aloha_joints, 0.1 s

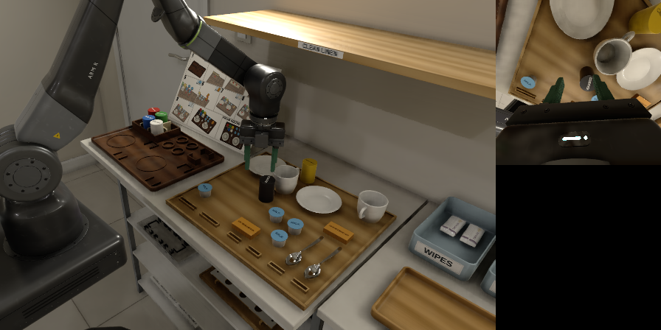R joints 17 42 84 0 53 -53, 533 -211 961, 0 1 -100, 58 -82 0, 56. Torso joints 508. Base. Camera -119 -700 1459, 66 54 -52, 65 -76 4
[0.296, 0.738, 1.469, 0.008, 0.932, -0.919, 0.51, 0.508, 0.000, 0.000, 0.000]

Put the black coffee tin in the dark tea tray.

[0.350, 0.763, 1.436, -0.003, 0.947, -0.953, 0.51, 0.508, 0.000, 0.000, 0.000]
